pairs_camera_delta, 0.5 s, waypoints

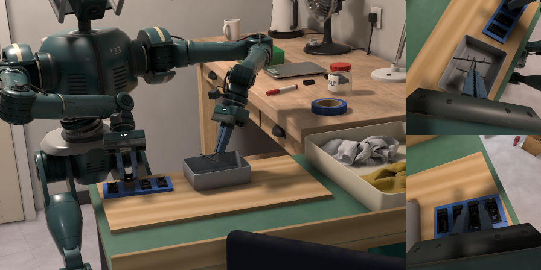R -198 107 1801, 15 92 -37, -98 10 -15, 24. L 47 39 1844, -29 95 -6, -51 -10 86, 3. Base. Camera 1539, -5 -94 -33

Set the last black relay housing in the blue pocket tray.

R: position x=+1 y=+11 z=+1 grip=-24 | L: position x=+3 y=+38 z=+14 grip=-3 | base forward=+0 left=+0 turn_left=+0.0
